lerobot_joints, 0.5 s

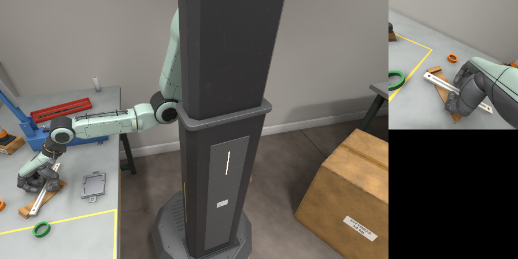R joints -91 13 84 -1 -58 21, 38 606 811, -20 5 -98, 26 96 0, 15, tips 22 33 128, 23 81 131, 8 52 90, -13 48 80. Torso joints 704. Base. Camera -605 271 1508, 72 -27 -65, -35 -94 0
{"j1.pos": -91.3, "j2.pos": 12.9, "j3.pos": 83.6, "j4.pos": -0.9, "j5.pos": -58.0, "j6.pos": 20.8, "grip.pos": 13, "thumb_x.pos": 22.4, "thumb_y.pos": 32.7, "thumb_z.pos": 128.2, "index_x.pos": 22.9, "index_y.pos": 80.6, "index_z.pos": 130.5, "middle_x.pos": 7.7, "middle_y.pos": 52.2, "middle_z.pos": 89.5, "ring_x.pos": -13.3, "ring_y.pos": 48.4, "ring_z.pos": 79.6, "t1.pos": 704.2, "forward.pos": 0.0, "left.pos": 0.0, "turn_left.pos": 0.0}

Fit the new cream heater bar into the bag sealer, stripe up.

{"j1.pos": -91.3, "j2.pos": 12.8, "j3.pos": 82.2, "j4.pos": -1.0, "j5.pos": -56.6, "j6.pos": 20.9, "grip.pos": 14, "thumb_x.pos": 22.5, "thumb_y.pos": 31.7, "thumb_z.pos": 129.2, "index_x.pos": 22.7, "index_y.pos": 80.7, "index_z.pos": 130.6, "middle_x.pos": 7.7, "middle_y.pos": 52.3, "middle_z.pos": 88.8, "ring_x.pos": -13.3, "ring_y.pos": 48.4, "ring_z.pos": 79.7, "t1.pos": 704.2, "forward.pos": 0.0, "left.pos": 0.0, "turn_left.pos": 0.0}
